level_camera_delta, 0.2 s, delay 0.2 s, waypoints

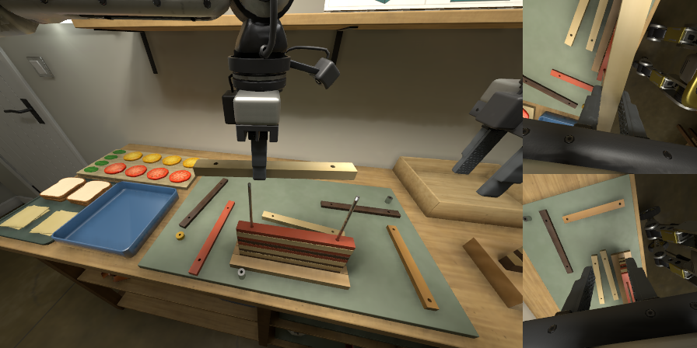R 322 162 202, 0 100 0, -19 0 -98, 43. L -2 166 234, 0 100 0, -4 0 -100, 23. Base. Head 0 38. Camera 502, 0 61 79, 100 0 0

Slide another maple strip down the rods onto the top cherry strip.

R499500500500500500500 L548514498500515500477 B500500500 E498500
